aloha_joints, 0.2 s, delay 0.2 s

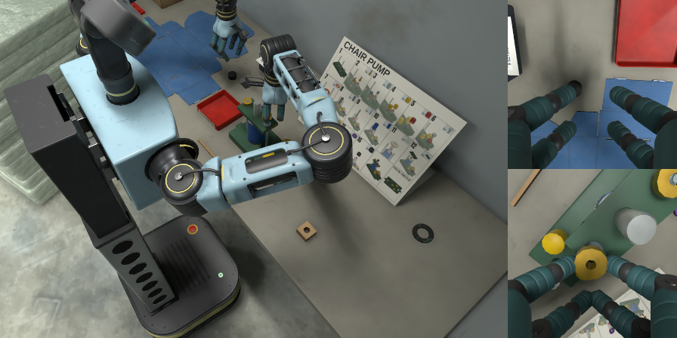R joints 105 30 -95 109 103 -89 28, 407 -58 180, 0 -1 -100, 65 76 -1, 20, tips 19 -19 130, 19 17 130, -19 4 130, -19 -6 130. L joints 101 61 -95 109 -84 93 -125, 452 259 161, 0 0 -100, -99 -13 0, 28, tips 18 22 131, 19 -22 131, -19 -23 131, -19 22 131. Torso joints 672. Base. Camera -39 -632 999, 31 46 -83, 84 -55 0
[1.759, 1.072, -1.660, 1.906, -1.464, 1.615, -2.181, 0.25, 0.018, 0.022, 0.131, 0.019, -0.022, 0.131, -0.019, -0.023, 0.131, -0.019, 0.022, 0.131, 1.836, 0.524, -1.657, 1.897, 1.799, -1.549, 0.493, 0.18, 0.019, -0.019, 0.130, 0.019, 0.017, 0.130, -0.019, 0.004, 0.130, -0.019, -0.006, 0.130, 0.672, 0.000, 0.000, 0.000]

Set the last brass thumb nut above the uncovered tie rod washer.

[1.759, 1.072, -1.660, 1.906, -1.464, 1.615, -2.181, 0.25, 0.018, 0.022, 0.132, 0.019, -0.022, 0.131, -0.019, -0.022, 0.131, -0.019, 0.023, 0.131, 1.817, 0.545, -1.653, 1.895, 1.800, -1.527, 0.472, 0.05, 0.019, -0.005, 0.124, 0.019, -0.004, 0.121, -0.019, -0.016, 0.118, -0.019, 0.015, 0.118, 0.672, 0.000, 0.000, 0.000]
